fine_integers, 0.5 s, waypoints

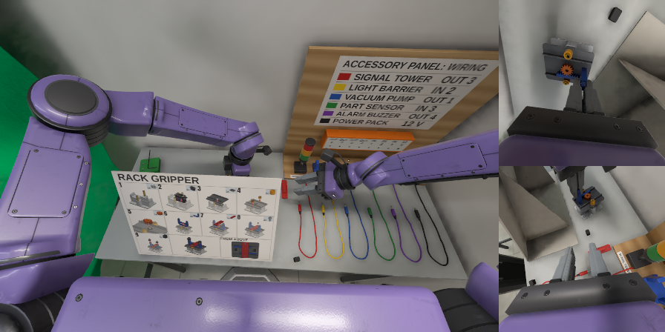R 401 -146 987, 15 69 -71, 98 -21 0, 28. L 450 63 936, -5 21 -98, -97 -23 0, 9. Base. Head 1 58. Camera 119 2 1538, 54 1 -84, 3 -100 0
40107,-14579,98729,-19656,-15892,-8193,2841,45037,6261,93602,-23433,18629,2519,888,0,0,0,260,10044

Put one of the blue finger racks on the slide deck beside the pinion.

40111,-14563,98741,-19656,-15892,-8191,2841,45044,6253,93494,-23434,18634,2513,2388,0,-2,-1,267,10038
